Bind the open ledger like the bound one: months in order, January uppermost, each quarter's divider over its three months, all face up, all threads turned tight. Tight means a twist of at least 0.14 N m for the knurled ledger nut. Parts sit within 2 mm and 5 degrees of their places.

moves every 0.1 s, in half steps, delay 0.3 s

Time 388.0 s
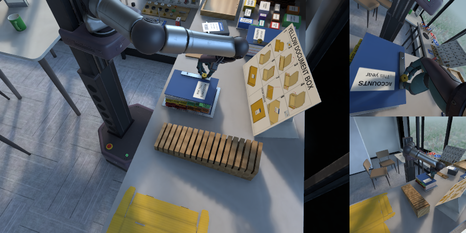C558 R531693431500600501426499567012t513532624i522563625m506556623r490543556l478542551e477608389

Rt510515495i499489496m500498499
R493498496t505507498i499495498m500500501
R491498492498498499500t499500500i499500500m500502501
Rt500498500i499502500m500504500
Rt501496500i500504500m500506500
Rt503492500i501509500m500513501r500498502l500499502
Rt503492500m500515502r500499503l500499503
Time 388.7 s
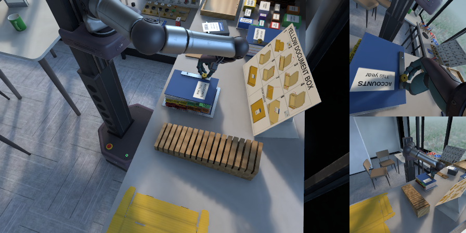C558 R531693431500600501427499568013t513531624i522563625m505555623r490543556l478542551e477608389

Ri501503500m501510502r500498507l501498506
Rt501498500m501503501l500500504
R497498501t500500501l500500502
R497496501r500500502l500500502
R497490501r500500502
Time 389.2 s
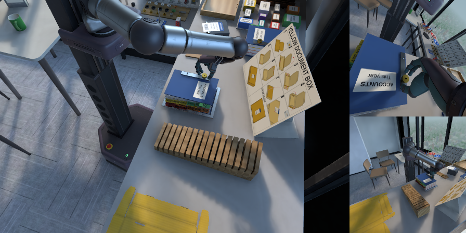C558 R530693430500600500426500568034t514522624i523572625m506571624r490541558l478540553e477608389

R498480499t500501500r500500502
R499470506500490500500r500500502l501500501
R501462517500474500500l501500501
R502458534500450500500
R506458548498426499500l500499501
